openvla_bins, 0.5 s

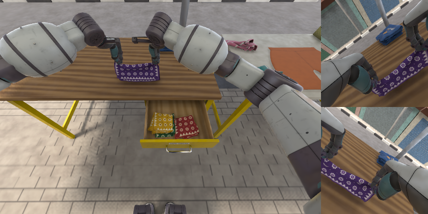R -30 -258 715, 0 56 83, -4 -83 56, 0, tips 21 58 149, 31 68 153, 5 69 153. L -239 -259 718, 0 56 83, -7 83 -56, 0, tips 21 -56 149, 29 -68 153, 6 -67 153. Base. Head 0 56. Camera 1410, 0 -56 -83

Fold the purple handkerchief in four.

129 155 110 128 128 128 0 128 128 128 128 128 128 128 128 128 128 155 110 128 128 128 0 128 128 128 128 128 128 128 128 128 128 128 128 128 128
